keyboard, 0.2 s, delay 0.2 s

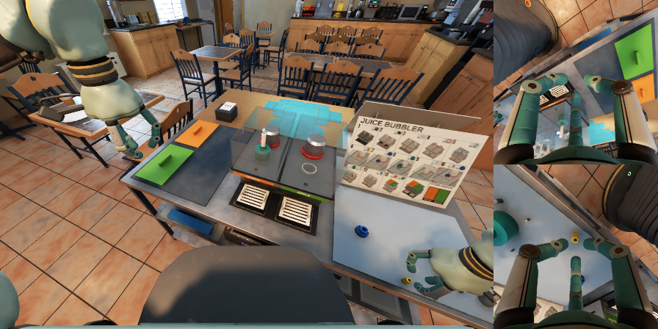R 477 539 89, 0 100 0, -98 0 22, 28, tips 0 -22 146, 19 11 147, -19 11 147. L -253 252 304, 0 100 1, -93 0 37, 30, tips 0 23 147, 20 -11 147, -20 -12 147. Base. Camera 616, 0 72 70, 100 0 0

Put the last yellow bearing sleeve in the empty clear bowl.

R> w1 L> x1
